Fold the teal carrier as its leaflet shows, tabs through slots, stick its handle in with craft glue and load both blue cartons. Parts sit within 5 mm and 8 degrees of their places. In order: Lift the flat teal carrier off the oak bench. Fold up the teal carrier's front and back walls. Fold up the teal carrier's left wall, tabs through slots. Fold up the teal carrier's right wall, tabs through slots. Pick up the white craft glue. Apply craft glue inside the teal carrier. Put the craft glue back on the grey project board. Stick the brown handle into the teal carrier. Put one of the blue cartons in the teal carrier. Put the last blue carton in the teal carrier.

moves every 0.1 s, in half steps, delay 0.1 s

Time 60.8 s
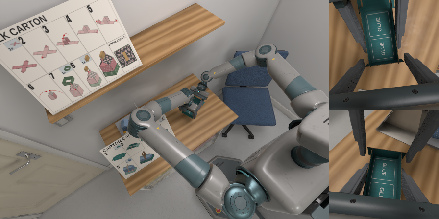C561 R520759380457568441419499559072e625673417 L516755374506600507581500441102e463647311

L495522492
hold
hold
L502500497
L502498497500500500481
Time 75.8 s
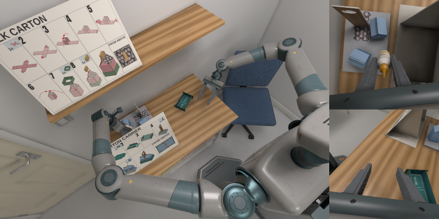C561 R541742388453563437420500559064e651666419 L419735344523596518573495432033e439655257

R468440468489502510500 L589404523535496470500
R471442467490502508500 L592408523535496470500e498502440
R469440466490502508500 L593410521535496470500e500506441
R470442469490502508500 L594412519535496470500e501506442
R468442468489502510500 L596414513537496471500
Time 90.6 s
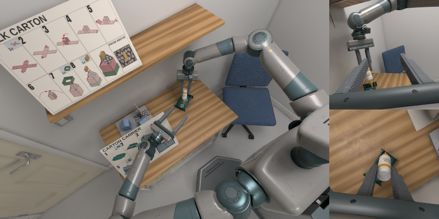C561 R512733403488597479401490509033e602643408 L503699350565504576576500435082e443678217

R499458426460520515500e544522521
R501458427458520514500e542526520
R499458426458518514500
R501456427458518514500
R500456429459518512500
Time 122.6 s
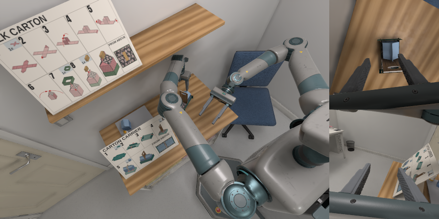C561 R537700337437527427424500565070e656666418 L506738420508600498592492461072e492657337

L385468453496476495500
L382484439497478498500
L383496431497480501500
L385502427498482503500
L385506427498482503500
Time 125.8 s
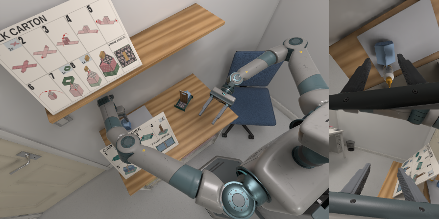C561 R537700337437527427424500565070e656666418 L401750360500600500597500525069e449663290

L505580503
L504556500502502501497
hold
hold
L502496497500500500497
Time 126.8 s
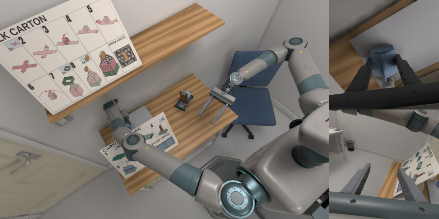C561 R536700337437527427424500565070e656666418 L402763361500600500597500524057e451672294

L502496497500500500497
L502496497500500500497
hold
L504498498500500500497
hold
hold
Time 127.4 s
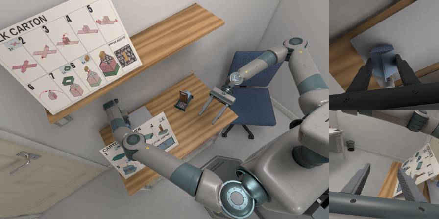C561 R536700337437527427424500565070e656666418 L401762361500600499597500524056e452673295

L504478498
L510456499502502501500
L537434509502512501500
L570430521500522500500
L602442534500528500500
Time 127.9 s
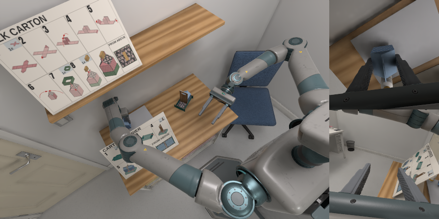C561 R536700337437527427424500565070e656666418 L404756362500600500598500520056e450668292

L620462543500528500500
L629480546500528500500
L632486546498526499500
L632488546498526499500
L633490544501524498500
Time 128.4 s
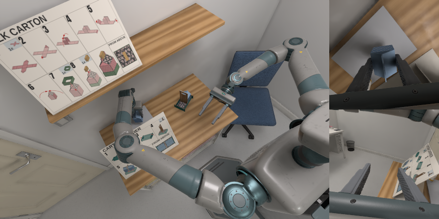C561 R536700337437527427424500565070e656666418 L430749371499600500600501500056e448660290

L632492546501524498500
L632492546501524498500
L632494546499524497500
L632496546498524499500
L630498545500524500500e544496566
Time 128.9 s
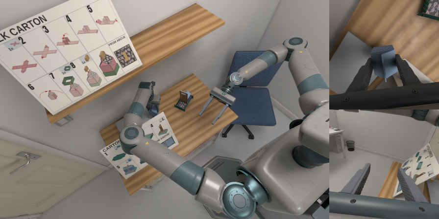C561 R537700337437527427424500565070e656666418 L458748382499600500598501482056e453658298

L632498546500526500500
L630498545501526498500
L630498545501526498500
L630506545501526498500
L624514543501526498500
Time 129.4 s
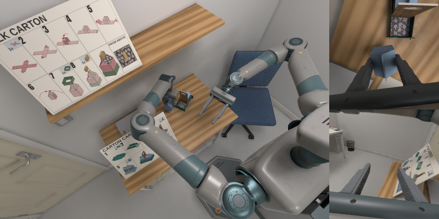C561 R537700337437527427424500565070e656666418 L487748392499600500593501463056e463657312

L601524535500524500500
L569528522500520500500
L537522509500514500500
L513510501
hold
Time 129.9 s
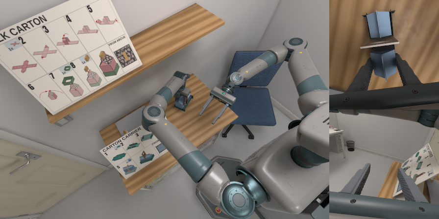C561 R537700337437527427424500565070e656667418 L504753398499600499586500449056e473661323

hold
hold
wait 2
L498498496
L496500495
hold
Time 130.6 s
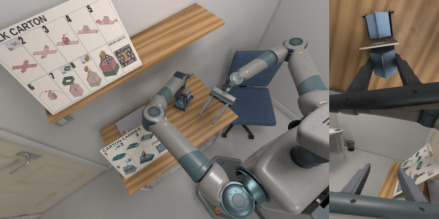C561 R537700337437527427424500565070e656667418 L504753398500600500586500449056e473661323

hold
hold
L508500510
L515502521503500499500
L516504524
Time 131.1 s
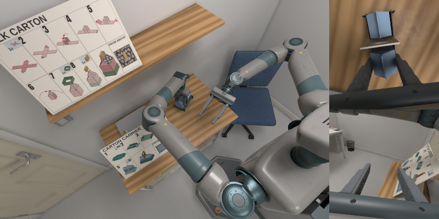C561 R537700337437527427424500565070e656667418 L504754399500600500586500449056e473661323

L509508515
L504520505
L501534498
L499544497
L499544497
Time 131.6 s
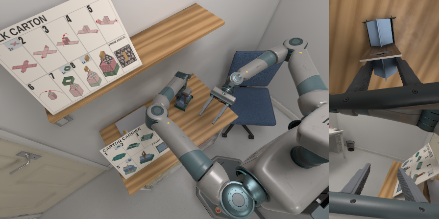C561 R537700337437527427424500565070e656667418 L506758402500600501586501449056e476664326

L499534497
L499522497500500500516
hold
hold
hold
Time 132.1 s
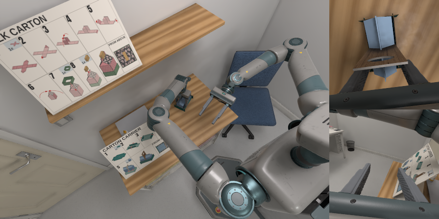C561 R537700337437527427424500565070e656667418 L506765402500600500586500449072e477669326

hold
L501498498
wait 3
L499464497e500476500
L499430494
L495400482
L492398464
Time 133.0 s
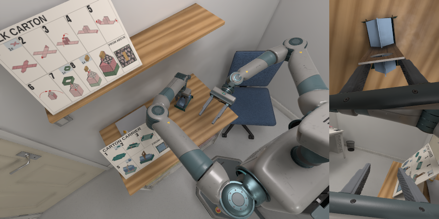C561 R537700337437527427424500565070e656666418 L506758402500600501586501449072e477665326

L484402443
L479410428500500500528
L477420417
L477426412
L482440424
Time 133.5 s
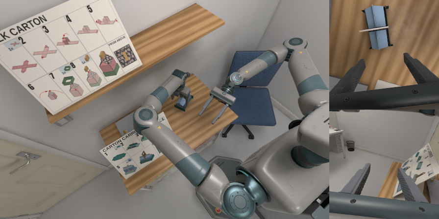C561 R537700337437527427424500565070e656666418 L502738389499600501586501449100e467651316

L487456442
L494474465
L496488483
L499496494
hold
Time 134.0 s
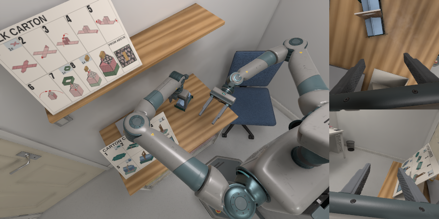C561 R537700337437527427424500565070e656666418 L500731380500600501586501449100e460645306

hold
hold
hold
hold
hold
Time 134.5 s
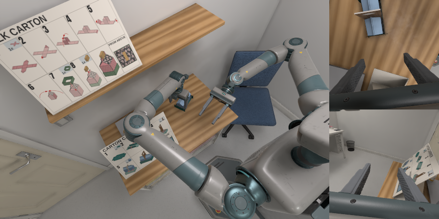C561 R537700337437527427424500565070e656666418 L500731380500600501586501449100e460645306

hold
hold
hold
hold
hold
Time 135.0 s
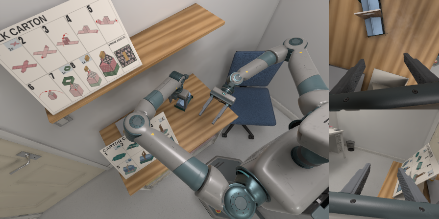C561 R537700337437527427424500565070e656666418 L500731380500600500586500449100e460645306

done
